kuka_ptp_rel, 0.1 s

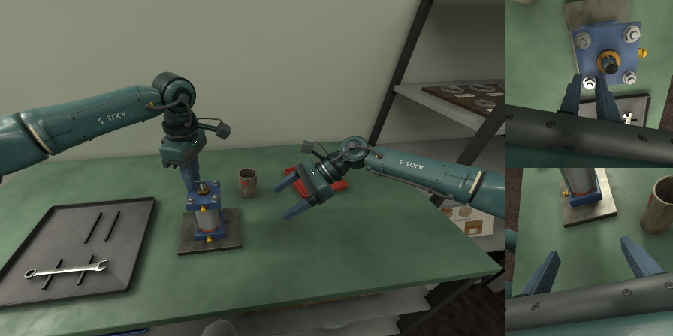R joints 71 52 -82 89 -55 58 -70, 493 -139 94, -1 77 -64, 100 0 -1, 85. L joints 93 21 -87 78 -88 95 -53, 523 80 163, 0 1 -100, -93 36 1, 20. Torso joints 410. Base. Camera 115 -11 501, 79 -10 -61, -13 -99 0

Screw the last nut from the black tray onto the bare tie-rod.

; hold
